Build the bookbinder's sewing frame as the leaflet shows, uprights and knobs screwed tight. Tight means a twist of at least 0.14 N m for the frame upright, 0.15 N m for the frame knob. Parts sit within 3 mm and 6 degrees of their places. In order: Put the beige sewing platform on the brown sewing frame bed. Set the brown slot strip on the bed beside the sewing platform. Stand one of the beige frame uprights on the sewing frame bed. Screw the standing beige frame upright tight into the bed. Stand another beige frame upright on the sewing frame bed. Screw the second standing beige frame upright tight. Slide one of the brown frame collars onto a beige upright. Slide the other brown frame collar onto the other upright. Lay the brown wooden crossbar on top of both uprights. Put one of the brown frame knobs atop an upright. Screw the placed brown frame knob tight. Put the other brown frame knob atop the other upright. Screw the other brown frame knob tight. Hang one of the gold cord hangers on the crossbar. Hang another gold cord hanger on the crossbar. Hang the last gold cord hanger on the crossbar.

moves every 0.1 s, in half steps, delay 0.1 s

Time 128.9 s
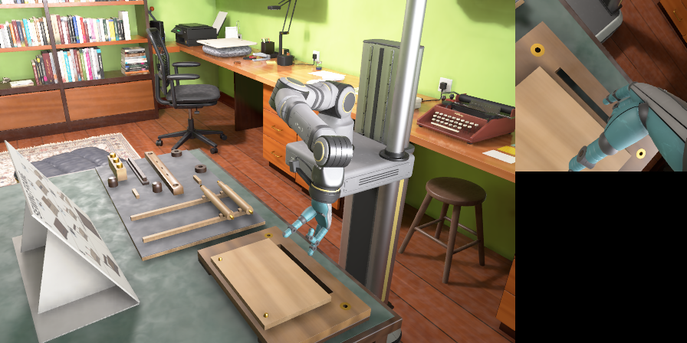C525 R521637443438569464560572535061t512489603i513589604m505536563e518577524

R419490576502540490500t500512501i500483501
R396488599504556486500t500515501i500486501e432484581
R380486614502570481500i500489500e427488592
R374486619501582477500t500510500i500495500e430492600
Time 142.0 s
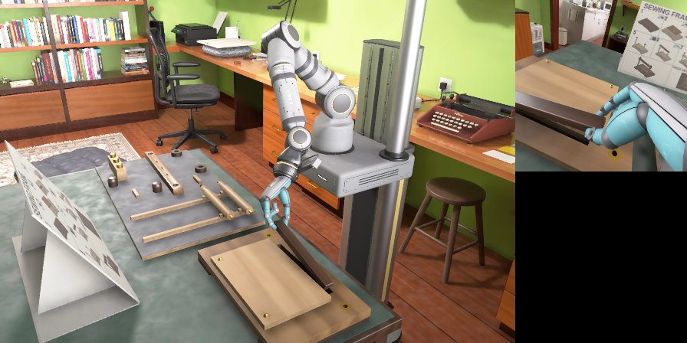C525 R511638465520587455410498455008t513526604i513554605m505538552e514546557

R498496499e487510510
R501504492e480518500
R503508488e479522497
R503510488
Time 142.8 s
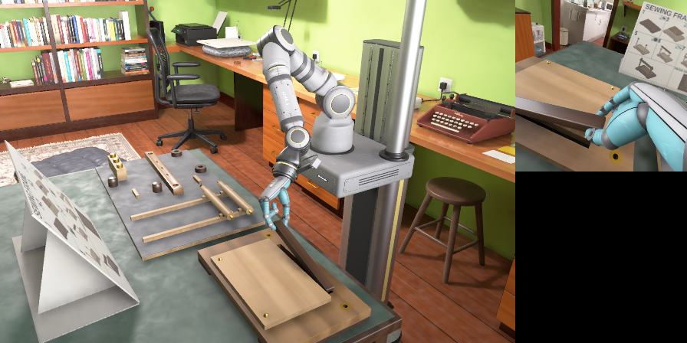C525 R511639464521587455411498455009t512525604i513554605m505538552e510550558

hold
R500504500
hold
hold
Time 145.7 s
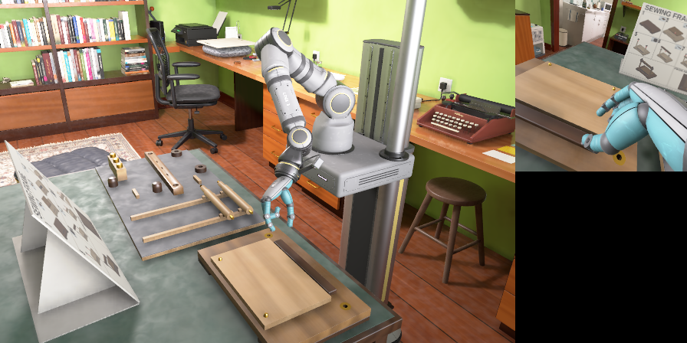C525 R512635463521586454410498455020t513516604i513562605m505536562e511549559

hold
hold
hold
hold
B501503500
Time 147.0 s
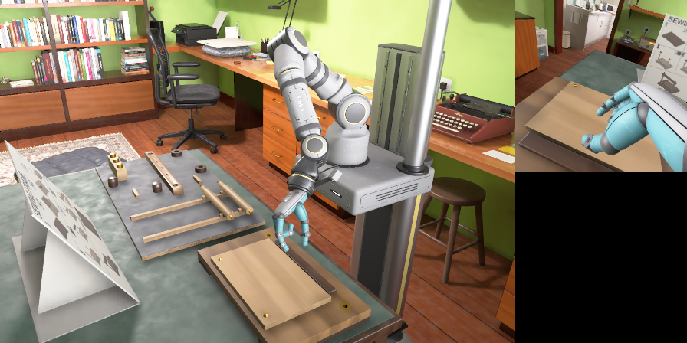C525 R519634431521586454410498455020t513516604i513562605m505536562e519548527

B518565500
B517561499
B515554499
B513545499
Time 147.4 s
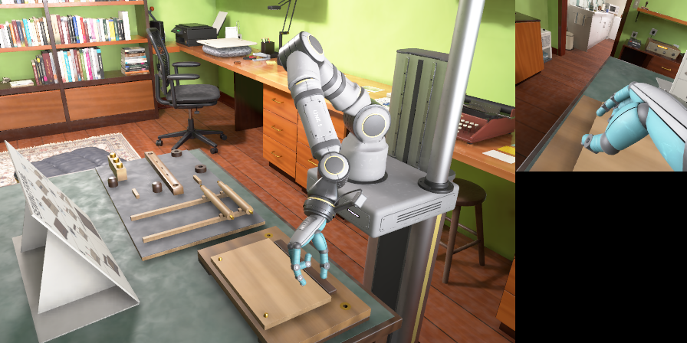C525 R525634408521586454410498456020t513516604i513562605m505536562e524548508

B509534500
R499498506500500500500 B506522500
hold
hold
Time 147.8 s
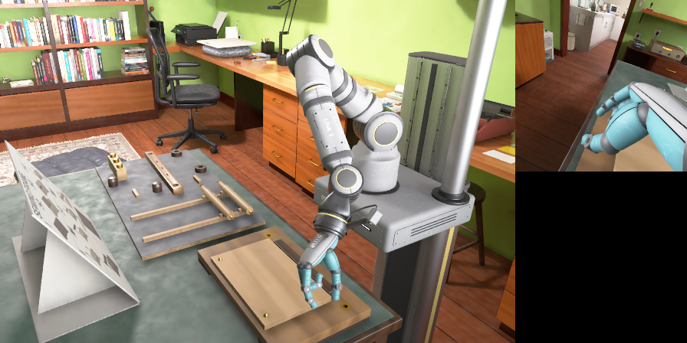C525 R528634396520587454410498456020t513516604i513562605m505536562e528548493

R498498504
hold
hold
hold
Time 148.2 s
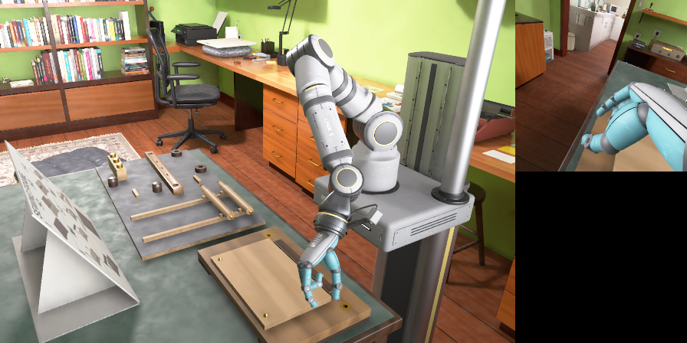C525 R528634396520587454410498456020t513516604i513562605m505536562e528548493

hold
hold
Rt500496501i500505501m500500505
Rt500488502i502514502m499503520
Rt500479501i504521501m499522537
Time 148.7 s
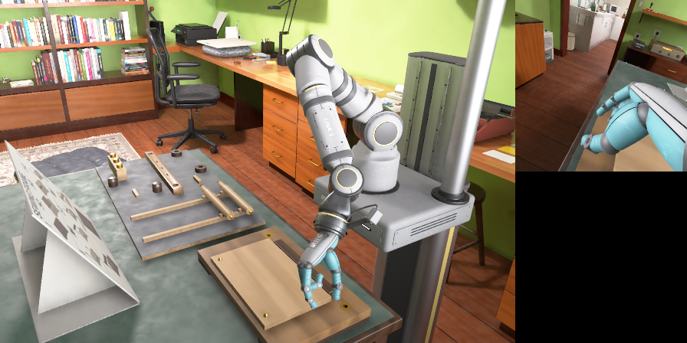C525 R527634396520587454410498456027t512512605i513568606m505536569e528548493

Rt500478498i506518499m500544537
Rt500484497i505513497m501550522
Rm501532506
Rm501516499
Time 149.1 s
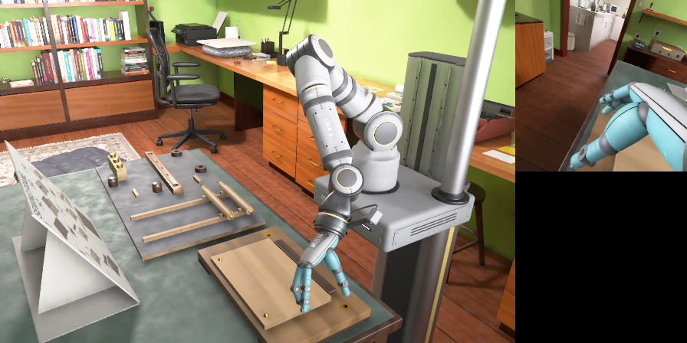C525 R527634396520587454410498456079t512492604i519586605m505580606e528548493

Ri501503499
Rm500503500
hold
hold
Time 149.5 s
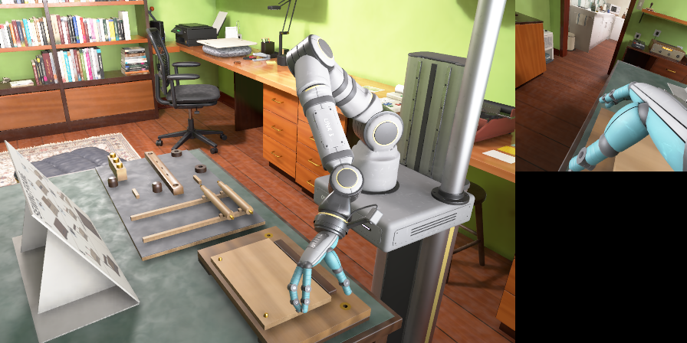C525 R527634396520587454410498456081t512489603i520588605m505590605e528548493

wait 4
R483494525507498499500t500509501i500496500m500496500
R465490550515494500500t500515501i500491500m500490500
R439486585527490499500t500516501i500489500m500488500
R424482609535486500500t500513500m500488500
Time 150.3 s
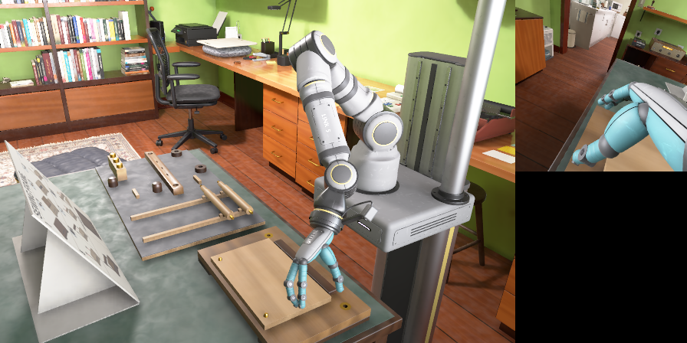C525 R525634400521588458411500454069t513500604i520580606m505583605e529546494

R414478618538486499500t500513500i500492499m500488500e574438551
R414474618537486501500t500511500i500489500m500488500e535470570
R412474619535486500500t500506500i500488500m500488500e493504593
R412478628538486499500t500504500i500495500m500495500e470524609
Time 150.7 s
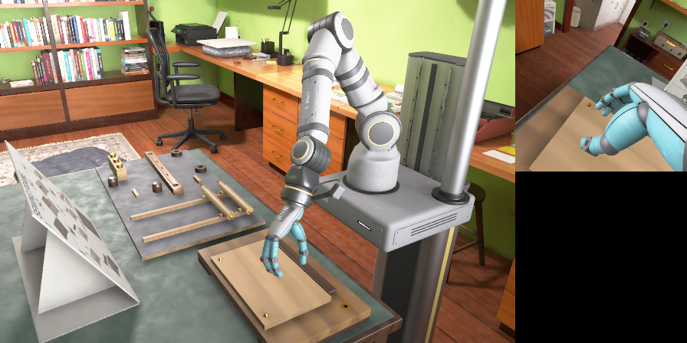C525 R512631419523595478414509449041t512514604i520568605m505568605e540536502

R412482638537484496500i500495500m500495500e470534614
R413484645532486496500t500503500i500499500m500499500e481536614
R418488654524488495500t501500500i500498500m500498500e495536613
R421492658515492496500t500502500i500499500e506538616
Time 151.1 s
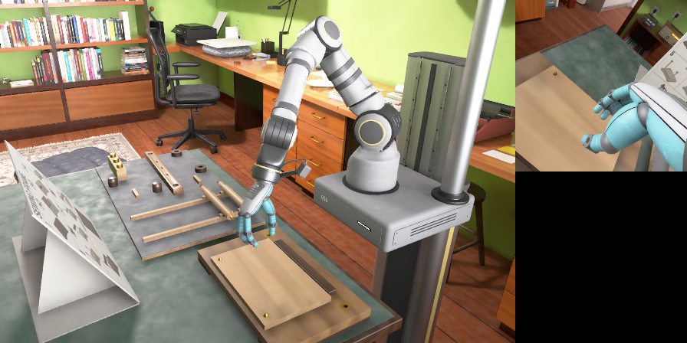C525 R498628443526597498419521446033t513517604i520563605m505563605e536541523

R427498663504494495500t501506499i500496499m500496499e519544622
R435504666495498496500t499500500i500499500m500499500e530556626
R442508669485502494500t500498500
R447512673477506492500
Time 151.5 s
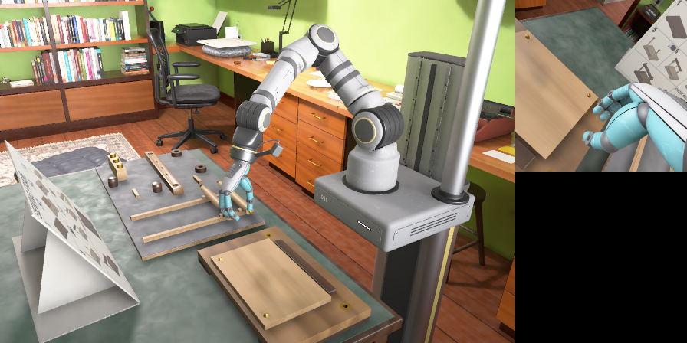C525 R487628468529596498420523444030t513519604i520561605m505561605e539549543

R452516676468508493500m500501500
R456520677462510492500e571622622
R460524677457510492500e574634606
R462526678457512492500e565638582
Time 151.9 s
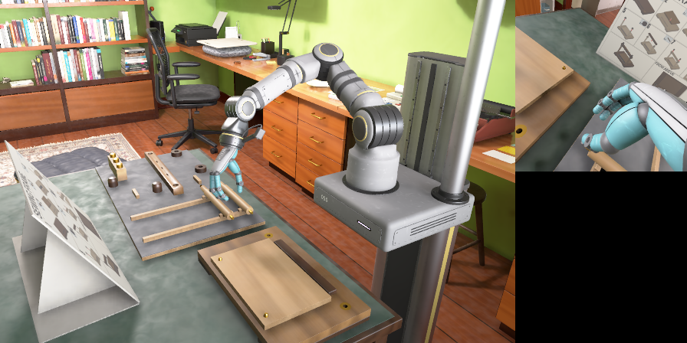C525 R480630495532592479418516444032t513517604i520561605m505561605e550566562

R462526678456512490500
R463526676456512490500
R464526674456512490500
R465528672456512492500
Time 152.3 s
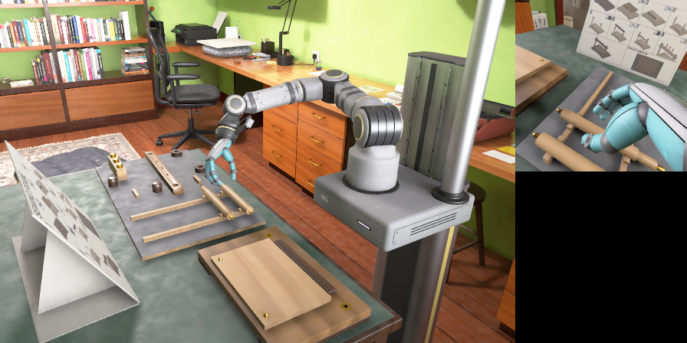C525 R475633518534585459416508447032t513517604i520561605m505562605e556581569

R470534650462510492500e475584493
R478544612472508494500
R487544566
R493534532494502498500
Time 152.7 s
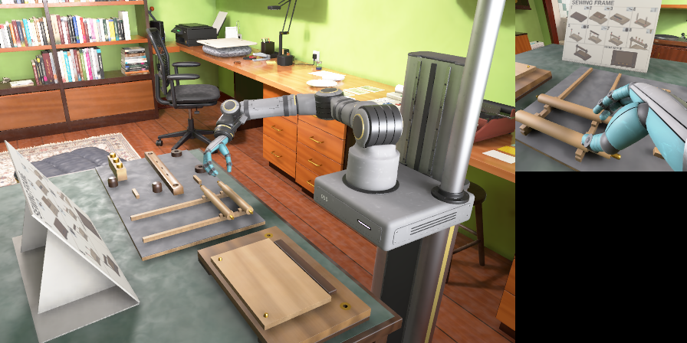C525 R471639541534572440413500451032t513517604i520561605m505562605e553597569

R494518513498502499500
hold
R498502499500500500500
hold
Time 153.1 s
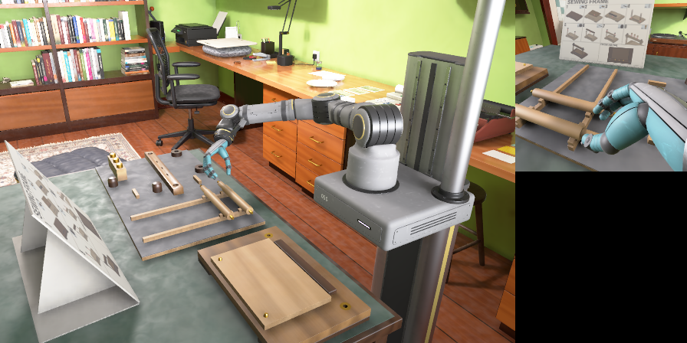C525 R470642543534572439413500451032t513517604i520561605m505562605e551598568

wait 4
R499500497
hold
hold
R499500497e497486501
Re491460500
Re485430495
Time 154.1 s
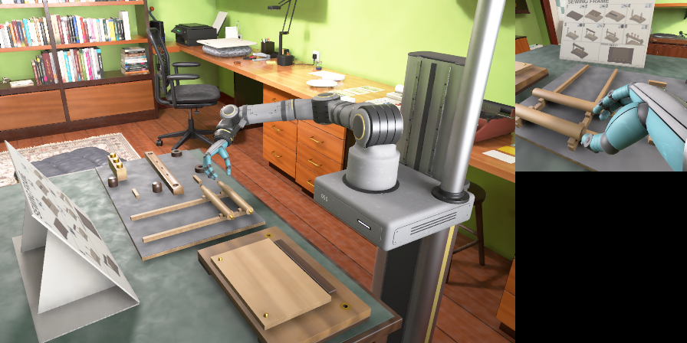C525 R470642542534572439413500451032t513517604i520561605m505562605e551596568

R499498497e476416490
Re470414483
Re465420476
Re461426470
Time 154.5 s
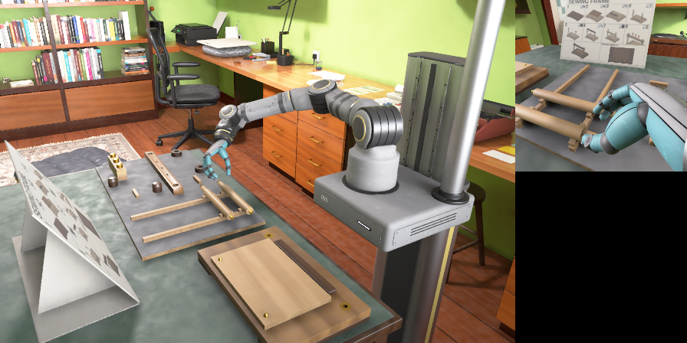C525 R470642542534572439413500451032t513517604i520561605m505562605e548587567

R499500502e458430462
Re454436456
Re452442451
Re451450448
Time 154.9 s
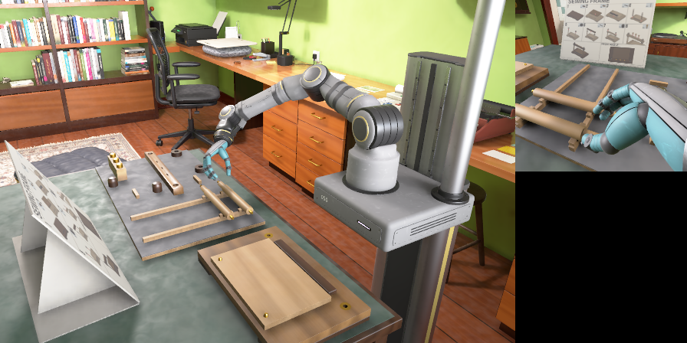C525 R471642542534572439413500451032t513517604i520561605m505562605e540574560

Re448458445
Re447466440
Re449474441
hold
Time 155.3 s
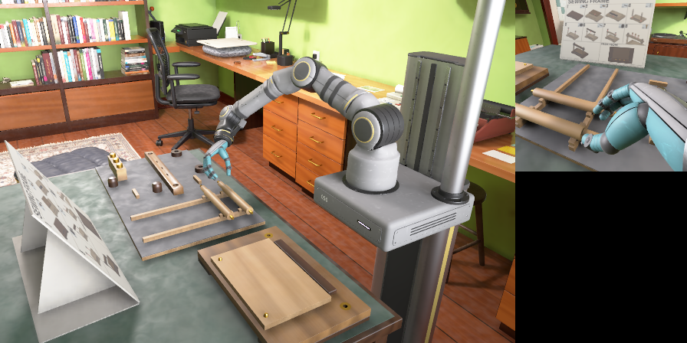C525 R470642542534572439413500451032t513517604i520561605m505562605e532568551

hold
R500498500
hold
hold
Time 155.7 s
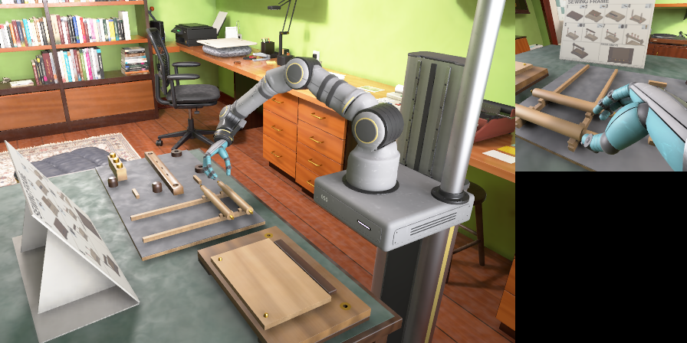C525 R470642542534572439413500451032t513517604i520561605m505562605e530567549

R498518499
R498534499t500502500i500497500m500498500
R498548499t500508500i500492500m500492500
R500548500t500512500i500488500m500488500
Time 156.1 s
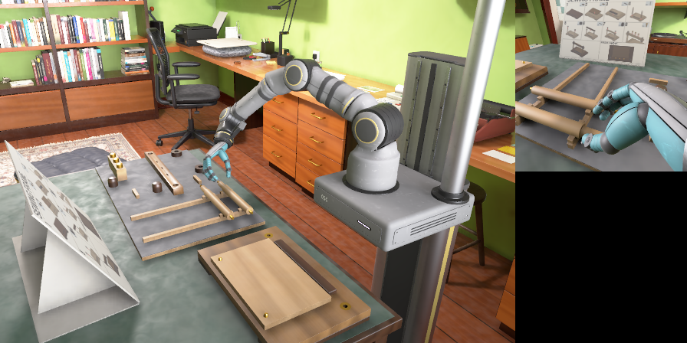C525 R470645542534572439413500451027t513519604i520558605m505559605e529569549

R501536498t500511500i500494500
Rt500503500i500494500m500495500
Rt500501500m500501500
Rt500502499i500497499m500498499
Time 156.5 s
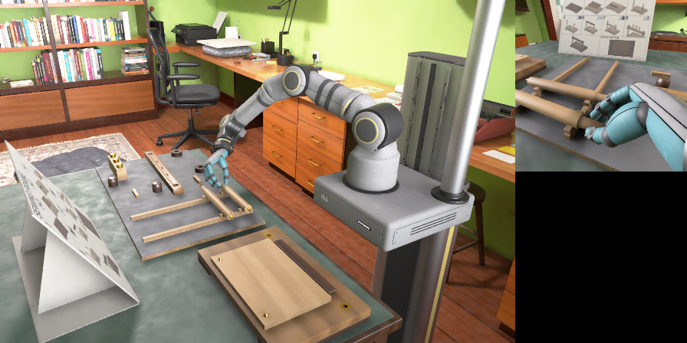C525 R470650542534572439413500451013t513526605i520550606m505552606e528572550

Rt500505499m500497499
Rt500506499i499497499m500496499
hold
hold
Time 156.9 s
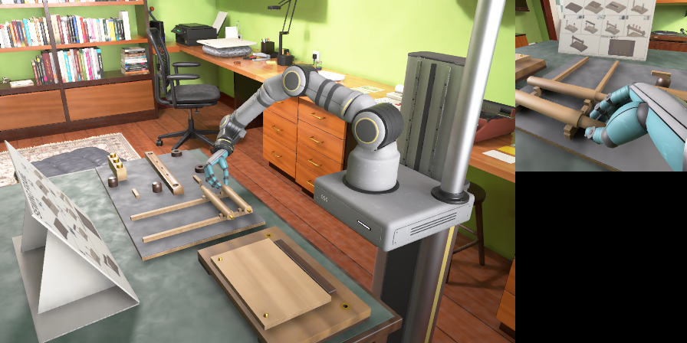C525 R470650542534572439413500451011t513527605i520550605m505551606e528572550

R502474494t500505498i500497499
R506444487
R512412477
R517392466e528406464
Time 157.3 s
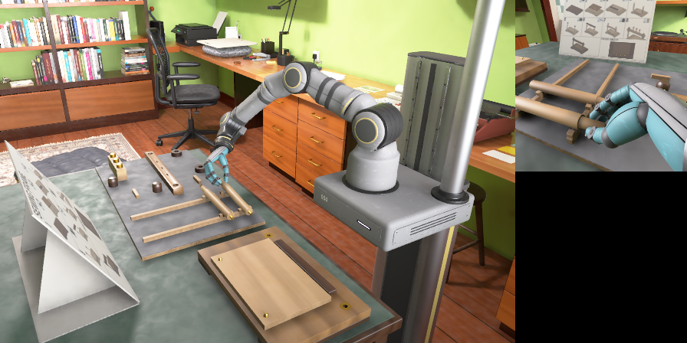C525 R471644541534572439413500451011t513527604i520549605m505551606e530567549

R524384454
R528386445
R531400444
R528420451
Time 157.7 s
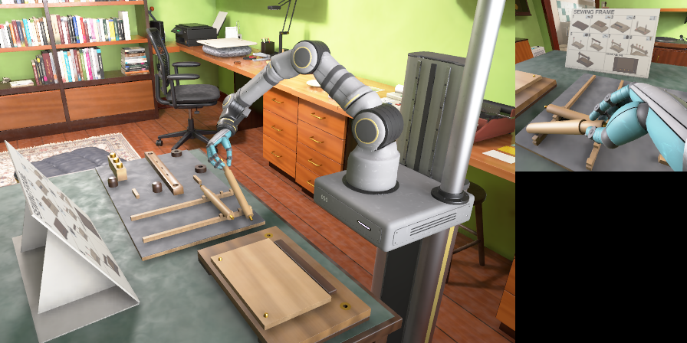C525 R475627534533572439413500451009t513528604i520547605m505551606e536551542

R520446465
hold
hold
Rt499503500
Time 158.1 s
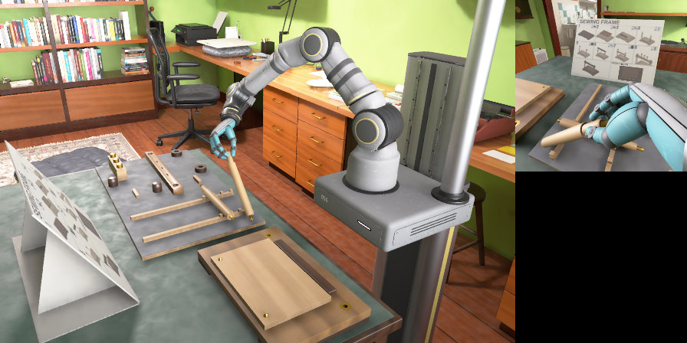C525 R477620529534572439413500451009t513528604i520547605m505551606e539546538

hold
hold
hold
R492520514
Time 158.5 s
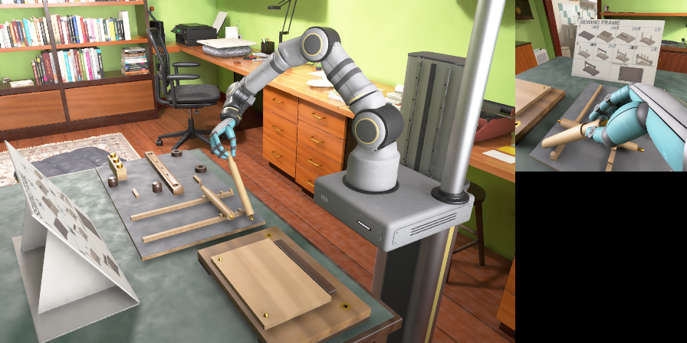C525 R477620529534572439413500451009t513527605i520547605m505551606e539546538

R483544530
R475568543
R472582549
R474590545
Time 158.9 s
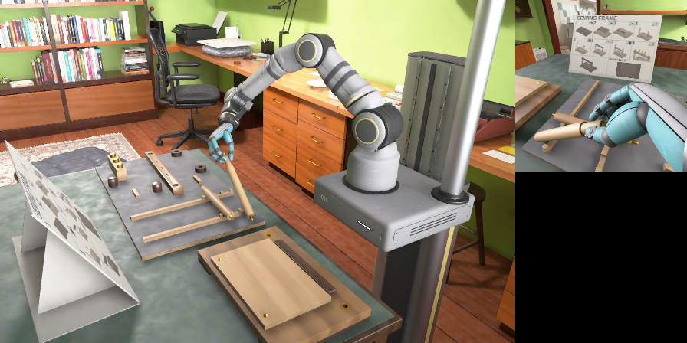C525 R474628535534572439413500451009t513527605i520547605m505551606e535553543

R476594540
R479590532
R485582524
R490570518t500504498m500496498
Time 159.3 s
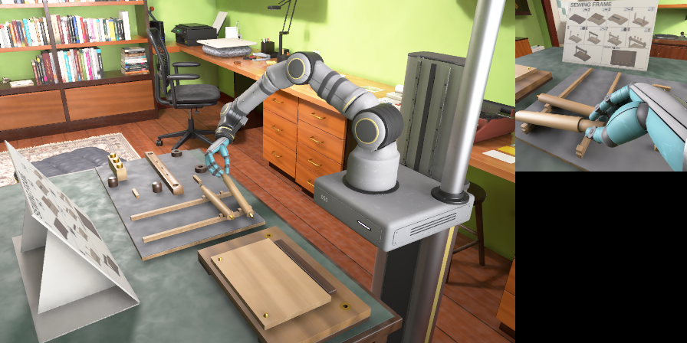C525 R471640540534571439413500451010t513527605i520547605m505551606e531563547

R493560512
R495540507
R497522503
hold
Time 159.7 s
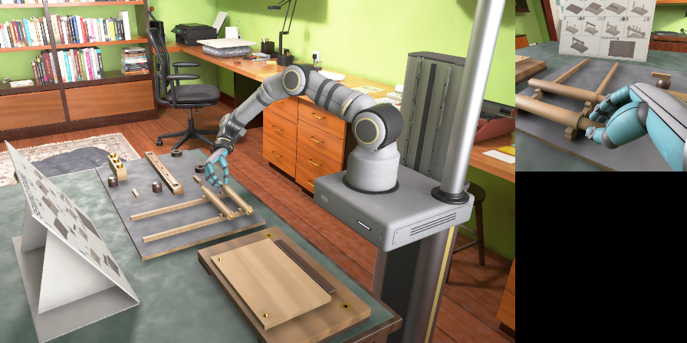C525 R470649542534571439413500451009t513527604i520547605m506551606e528571549

hold
hold
Rt500503500m500497499
R500498500t500501500m500499500
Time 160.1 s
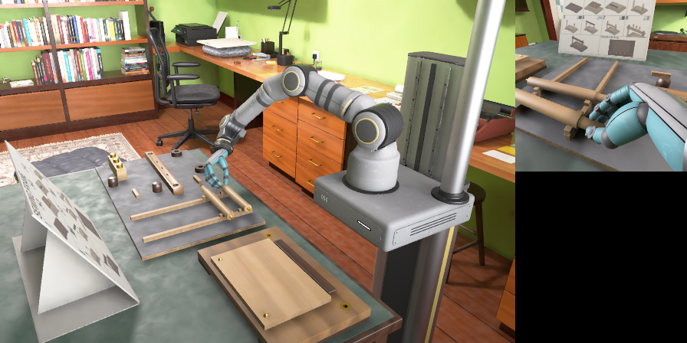C525 R470650542534572439413500451009t513527604i520548605m506551605e528572549

Rt500499500i500501500m500501500
R500494500i500502500m500501500
R501480498t500498500i500502500m500502500
R499460497t500497500i500503500m500503500
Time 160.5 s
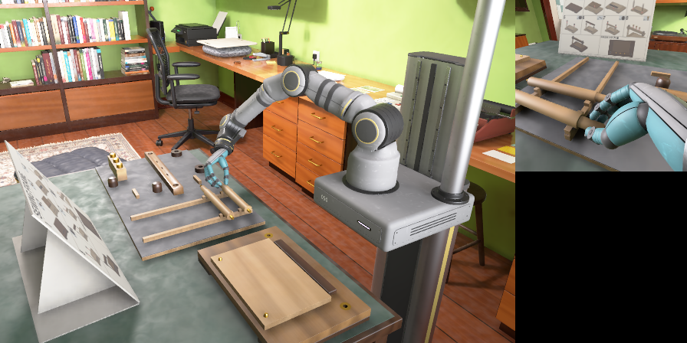C525 R470649542534572439413500451012t514526604i520549605m506552606e528572549

R499440497t500494500i500508500m500507499
R499432497t499492500i500511500m500509499
R500458500i500509501m500507500
R500492500m500503500
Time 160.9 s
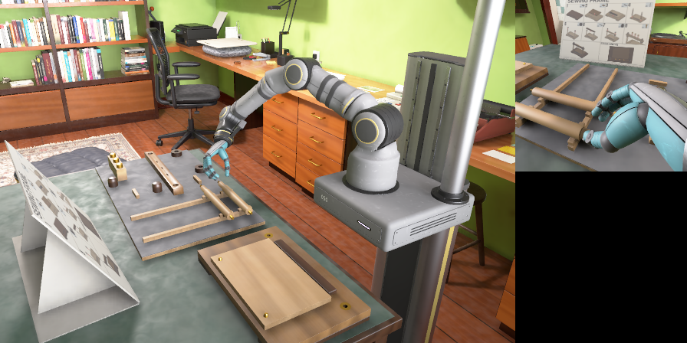C525 R470640542534572439413500451029t513519604i520559605m506561605e530566548

R500514500501500498500i500502500
Ri500501500
hold
R499504497
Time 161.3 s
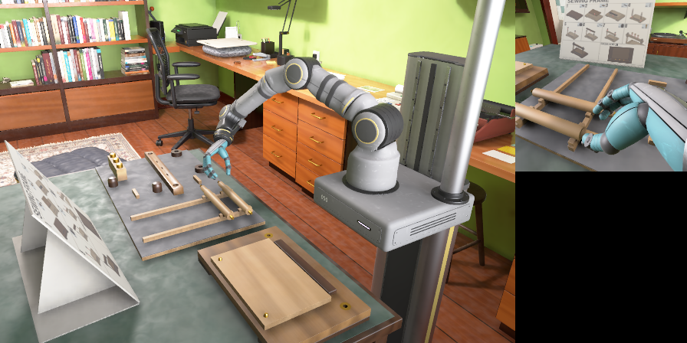C525 R470642542534572440413500451032t513517604i520561605m506561605e530567548

hold
hold
hold
R501518498500502500500
R503536499499502502500t500502500i500497500m500497500
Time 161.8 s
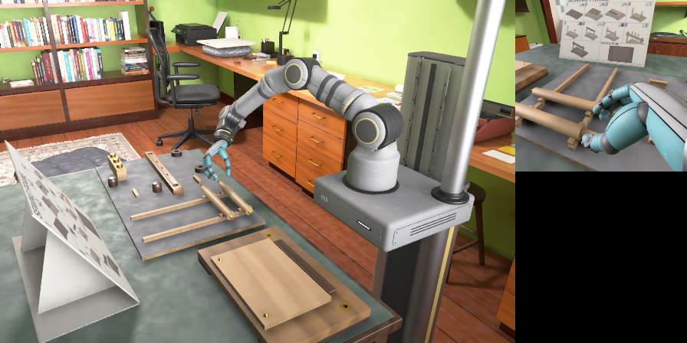C525 R470642542534572440413501451032t513517604i520561605m506561605e529567548

R503550499t500508500i500491500m500492500
R502550501t500511500i500488500m500488500
R500538500500502500500t500510500i500494500m500492500
Rt500503501i500494500m500495500
